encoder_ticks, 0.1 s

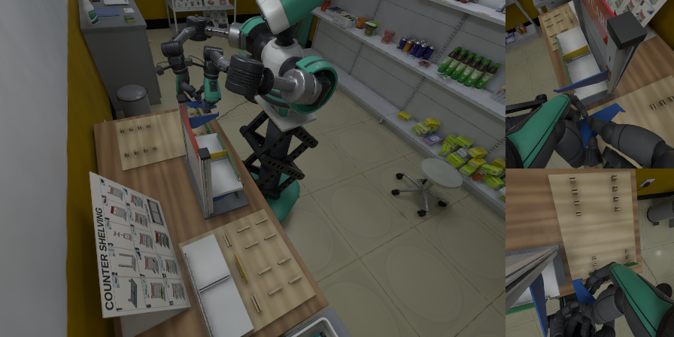R joints 95 49 -83 111 104 -96 114, 382 -90 991, -54 54 -65, 37 -54 -76, 20, tips 15 29 124, 24 64 126, 6 65 126, -10 40 66, -22 39 59. L joints 117 7 -101 110 -84 86 22, 363 -90 976, 28 -47 -84, 4 -87 50, 23, tips 16 -21 106, 17 -73 107, 6 -45 65, -10 -41 59, -21 -41 53. Torso joints 249. Base. Camera 603 780 1582, -35 -56 -75, -89 44 9
3126,2607,1109,3314,3236,956,3343,20,15,29,124,24,64,126,6,65,126,-10,40,66,-22,39,59,3379,2127,894,3304,1095,3022,2297,23,16,-21,106,17,-73,107,6,-45,65,-10,-41,59,-21,-41,53,249,0,0,2048

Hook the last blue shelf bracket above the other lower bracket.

3125,2608,1109,3313,3236,956,3342,13,15,34,124,24,58,126,6,59,126,-10,40,66,-21,39,59,3379,2127,895,3304,1095,3022,2297,8,16,-23,105,17,-68,106,6,-44,66,-10,-41,59,-21,-41,53,249,0,0,2048
